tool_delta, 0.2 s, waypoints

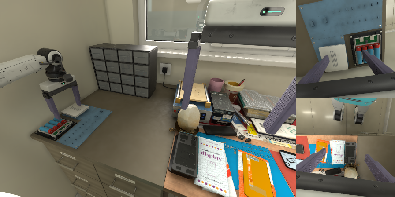R 141 143 178, 0 100 0, -89 0 46, 128. L -400 374 489, -8 100 1, -36 -2 -93, 110. Base. Camera 429, 0 53 84, 100 0 0

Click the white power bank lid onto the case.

R500500500500500500500 L485465504502507502500 B500500500
